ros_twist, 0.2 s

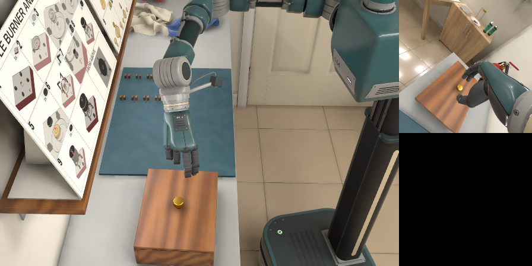R 534 137 199, 0 2 -100, 0 100 2, 45, tips 15 17 125, 24 77 125, 6 77 126, -10 40 63, -21 38 59. Base. Camera 647 894 1043, -13 -70 -70, -98 19 0

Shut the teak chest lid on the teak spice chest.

twist: {linear: {x: -0.088, y: -0.092, z: 0.085}, angular: {x: 0.00, y: 0.00, z: 0.00}}
gripper: {position: 0.046}
thumb: {thumb_x: 0.000, thumb_y: 0.000, thumb_z: 0.000}
index: {index_x: 0.000, index_y: 0.000, index_z: 0.000}
middle: {middle_x: 0.000, middle_y: 0.000, middle_z: 0.000}
ring: {ring_x: 0.002, ring_y: 0.000, ring_z: 0.007}
little: {little_x: 0.000, little_y: 0.000, little_z: 0.000}
cmd_vel: {linear: {x: 0.000, y: 0.000}, angular: {z: 0.00}}
